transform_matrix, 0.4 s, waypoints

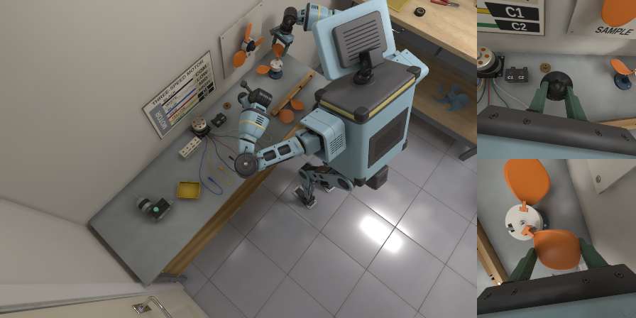R 638 -64 111, 2 23 -97, 100 2 3, 76. L 466 323 183, 65 -5 -76, -7 -100 0, 32. Base. Camera -204 843 1406, 32 -22 -92, -62 -78 -3
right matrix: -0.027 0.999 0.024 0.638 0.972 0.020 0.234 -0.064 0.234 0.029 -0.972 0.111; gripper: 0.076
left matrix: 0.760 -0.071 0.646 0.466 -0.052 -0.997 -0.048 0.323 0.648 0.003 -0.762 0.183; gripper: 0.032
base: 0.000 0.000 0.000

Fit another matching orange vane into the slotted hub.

right matrix: -0.025 0.999 0.025 0.639 0.972 0.019 0.233 -0.068 0.233 0.030 -0.972 0.102; gripper: 0.071
left matrix: 0.762 -0.077 0.642 0.466 -0.056 -0.997 -0.054 0.323 0.645 0.005 -0.764 0.183; gripper: 0.000
